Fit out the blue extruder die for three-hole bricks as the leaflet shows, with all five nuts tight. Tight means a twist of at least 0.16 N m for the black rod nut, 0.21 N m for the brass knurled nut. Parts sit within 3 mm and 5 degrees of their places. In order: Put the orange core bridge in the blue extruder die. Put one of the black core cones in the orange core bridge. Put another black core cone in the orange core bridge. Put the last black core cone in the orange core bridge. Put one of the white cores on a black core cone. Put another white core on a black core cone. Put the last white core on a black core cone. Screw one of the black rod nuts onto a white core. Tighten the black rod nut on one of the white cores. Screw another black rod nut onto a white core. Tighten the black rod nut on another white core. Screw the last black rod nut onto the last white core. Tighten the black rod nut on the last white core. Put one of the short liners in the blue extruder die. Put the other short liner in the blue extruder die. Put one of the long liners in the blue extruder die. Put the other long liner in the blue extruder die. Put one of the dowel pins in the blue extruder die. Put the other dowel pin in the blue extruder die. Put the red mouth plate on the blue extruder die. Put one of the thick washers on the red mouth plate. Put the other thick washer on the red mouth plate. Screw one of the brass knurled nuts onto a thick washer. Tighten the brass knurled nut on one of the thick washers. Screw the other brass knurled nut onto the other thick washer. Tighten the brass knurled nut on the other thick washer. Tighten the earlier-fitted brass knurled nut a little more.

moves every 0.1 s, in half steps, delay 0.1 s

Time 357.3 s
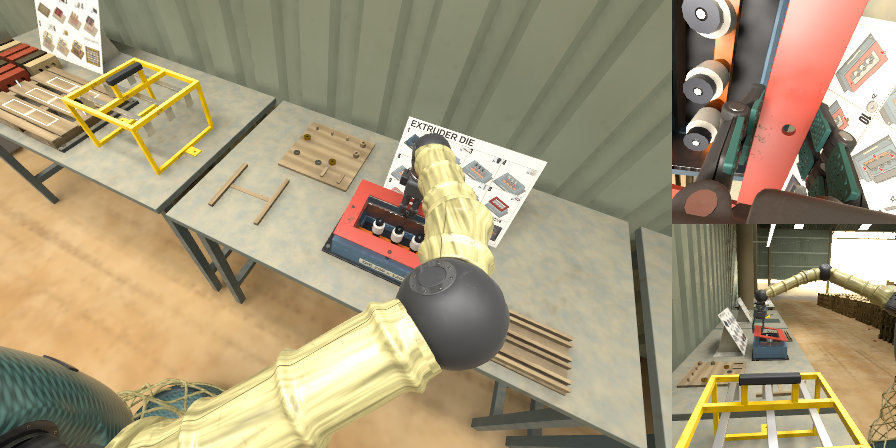C555 R568678394505599511543488589042e537580279

R503500505
hold
hold
hold
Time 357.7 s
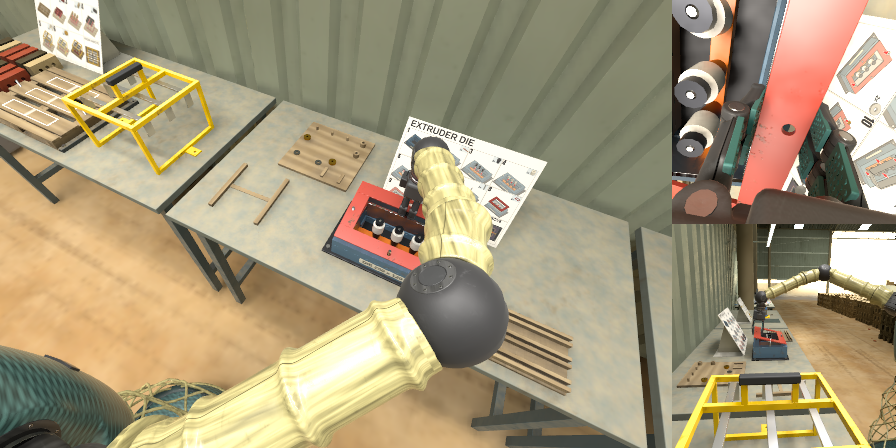C555 R568680394506599512543487589043e538580278

R499490504
R498494502
R496498501498500502500
R496502499
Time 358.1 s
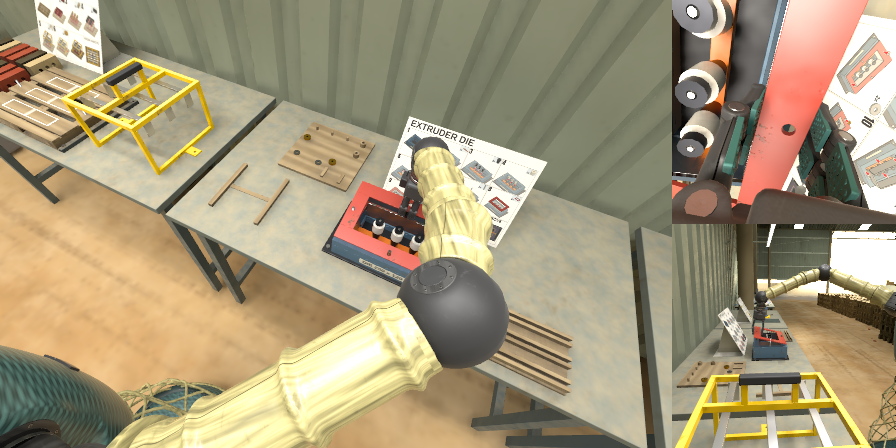C555 R568681394505599511543488589043e537581279

R496506499498500502500
R497508497498500502500
R497510497496500501500
R496510499496500501500
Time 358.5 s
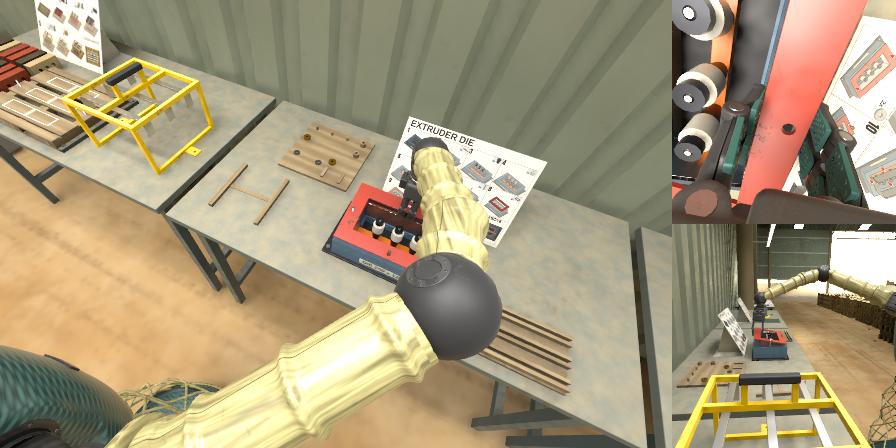C555 R568683395504600508543491590043e537582281

R496510499495500503500
R497510497495500503500e502518511
R497512497495500503500
R497514497493500503500
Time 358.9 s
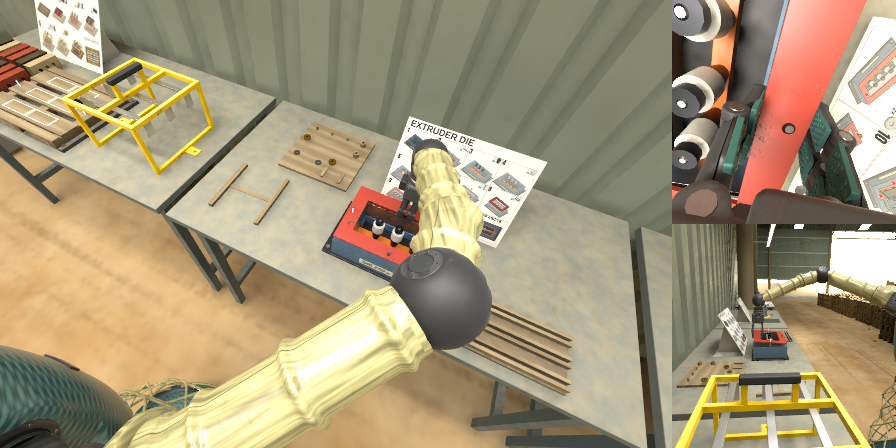C555 R568687395501600503544496590042e537586285

R497510497496500501500
R497504497498500500500
hold
hold
